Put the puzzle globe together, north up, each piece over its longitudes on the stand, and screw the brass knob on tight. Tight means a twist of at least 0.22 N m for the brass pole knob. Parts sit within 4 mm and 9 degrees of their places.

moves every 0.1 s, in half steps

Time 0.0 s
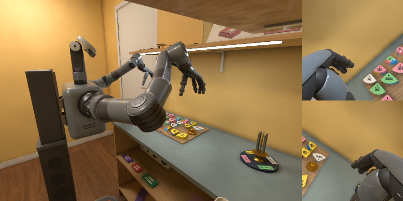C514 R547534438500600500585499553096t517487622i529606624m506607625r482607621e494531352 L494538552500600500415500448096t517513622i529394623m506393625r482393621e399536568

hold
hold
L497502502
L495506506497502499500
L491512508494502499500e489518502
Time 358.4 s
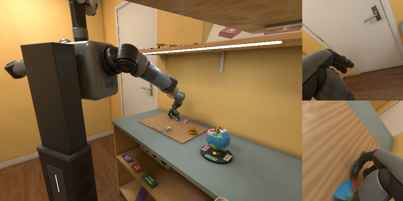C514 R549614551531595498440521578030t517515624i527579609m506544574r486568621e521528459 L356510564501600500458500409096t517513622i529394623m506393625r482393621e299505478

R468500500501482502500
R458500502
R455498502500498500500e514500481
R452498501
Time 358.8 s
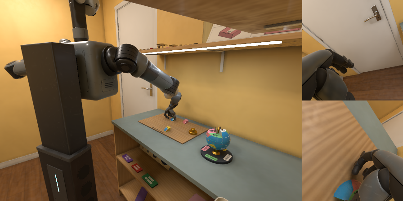C514 R540614552530595500436520574030t517515624i527579609m506544574r486568621e523529456 L356510564501600500458500409096t517513622i529394623m506393625r482393621e299505478

R455500502
R453502503
R455500505
R455500502
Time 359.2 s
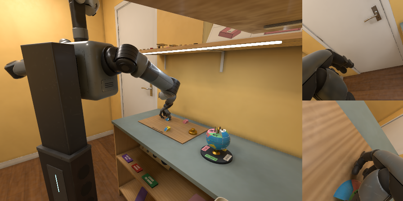C514 R530614552530595500436520574030t517515624i527579609m506544574r486568621e523530454 L356510564501600500458500409096t517513622i529394623m506393625r482393621e299505478

R458500500500494500500
R464500498500486500500
R475498495500470500500
R483500490500456500500
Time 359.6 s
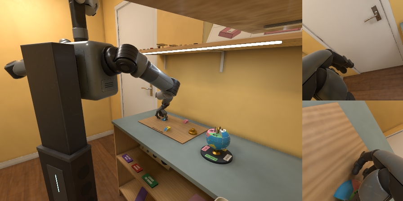C514 R523614552530595505424520562030t517515624i527579609m506544574r486568621e523530454 L356510564501600500458500409096t517513622i529394623m506393625r482393621e299505478

R489500488501452502500
R488500486501452502500
R483498485500462500500
R477498484497474499500
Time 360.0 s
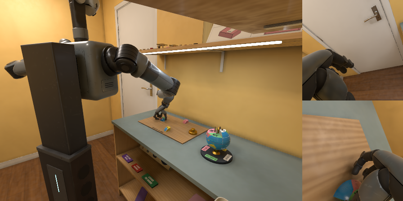C514 R519614549527595515409520536030t517515624i527579609m506544574r486568621e523530454 L356510564501600500458500409096t517513622i529394623m506393625r482393621e299505478

R468500481498486501500
R462500480
R459500480e514498478
R458498481
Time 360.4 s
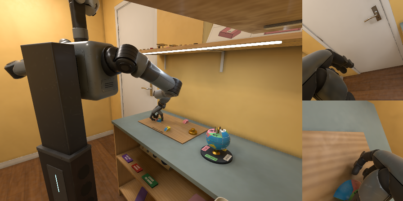C514 R511614545526595516407520532030t517515624i527579609m506544574r486568621e525530451 L356510564501600500458500409096t517513622i529394623m506393625r482393621e299505478

R459500480
R459502480
R459500480
R459498482
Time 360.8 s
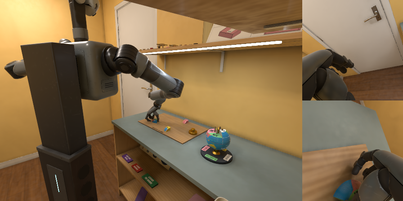C514 R502614540526595516407520532030t517515624i527579609m506544574r486568621e527531447 L356510564501600500458500409096t517513622i529394623m506393625r482393621e299505478

R459500480
R459500480
R460500481
R460500481
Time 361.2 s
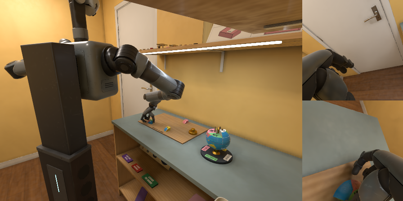C514 R493614536526595516407520532030t517515624i527579609m506544574r486568621e528532444 L356510564501600500458500409096t517513622i529394623m506393625r482393621e299505478

R460500481
R463500482
R470500484
R475500488
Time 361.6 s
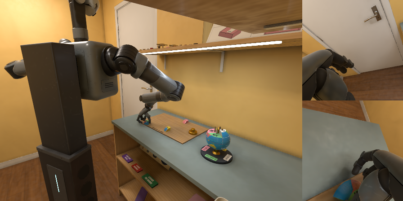C514 R485614532526595516407520532030t517515624i527579609m506544574r486568621e527534442 L356510564501600500458500409096t517513622i529394623m506393625r482393621e299505478

R483500492
R489500495
hold
R497500499
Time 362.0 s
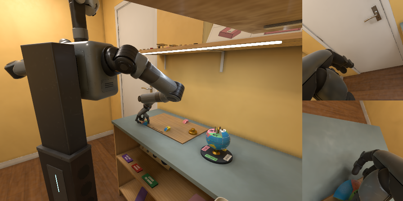C514 R483614531526595516407520532030t517515624i527579609m506544574r486568621e527534441 L356510564501600500458500409096t517513622i529394623m506393625r482393621e299505478

hold
hold
R502500499501500497500
R502502499508498490500
R500504500516494481500
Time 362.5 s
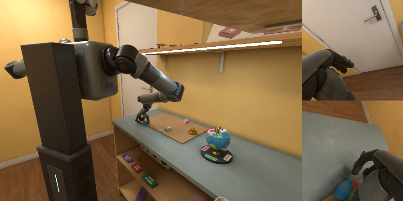C514 R483614531529594518408522532030t517515624i527579609m506544574r486568621e527535441 L356510564501600500458500409096t517513622i529394623m506393625r482393621e299505478

R500504500519494478500
R500504500520494479500
R499504498513496486500
R499506498
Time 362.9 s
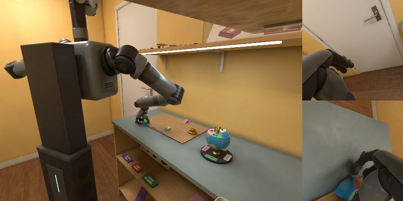C514 R484615532541586531410531531030t517515624i527579609m506544574r486568621e526538437 L356510564501600500458500409096t517513622i529394623m506393625r482393621e299505478

R500504500500500500500
R501506502
hold
R500504500
